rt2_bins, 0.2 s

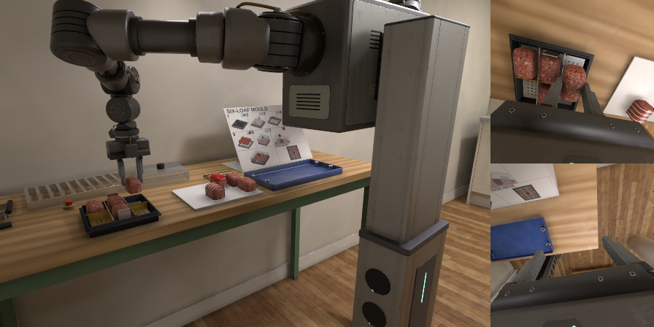R 428 -467 1163, 0 0 -100, 0 -100 0, 110. L 468 463 974, 0 0 -100, -6 -100 0, 37. Base. Camera -410 699 1237, 77 -58 -25, -60 -80 -2

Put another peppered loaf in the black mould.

0 128 128 128 128 128 128 0 127 127 120 128 128 128 171 128 128 128
